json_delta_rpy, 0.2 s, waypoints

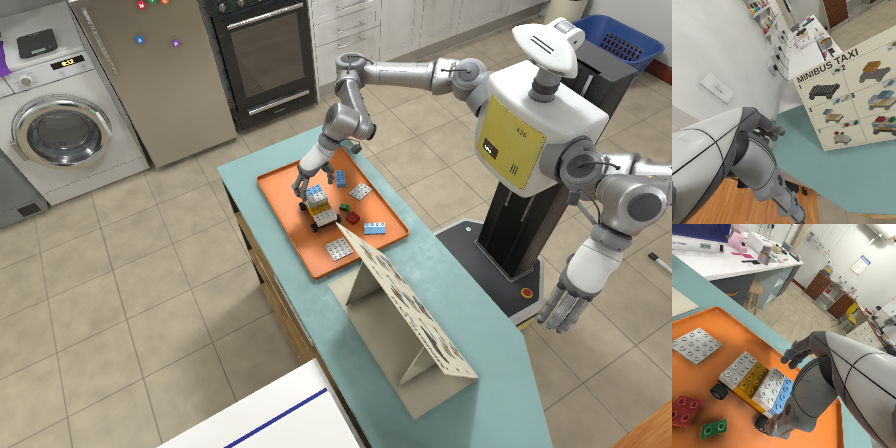R 654 -203 105, -1 1 -100, 100 6 -1, 84, tips 10 1 134, 26 101 135, 7 101 135, -11 43 69. L 424 461 290, 0 -1 -100, -91 -42 0, 104, tips 9 10 133, 25 -112 135, 6 -113 135, -11 -113 131. Base. Camera 977 633 1089, -25 -55 -79, -88 47 -5

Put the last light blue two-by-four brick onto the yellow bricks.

{"right": {"position": {"x": -24.3, "y": -16.4, "z": 1.5}, "rotation": {"roll": 0.2, "pitch": -0.3, "yaw": 12.7}, "thumb": {"thumb_x": 0.2, "thumb_y": 0.5, "thumb_z": -0.1}, "index": {"index_x": -0.9, "index_y": -0.5, "index_z": 0.0}, "middle": {"middle_x": 0.0, "middle_y": -0.6, "middle_z": 0.1}, "ring": {"ring_x": 0.0, "ring_y": 0.3, "ring_z": 1.3}}, "left": {"position": {"x": -0.5, "y": -0.8, "z": 0.5}, "rotation": {"roll": 0.0, "pitch": -0.1, "yaw": 0.0}}}
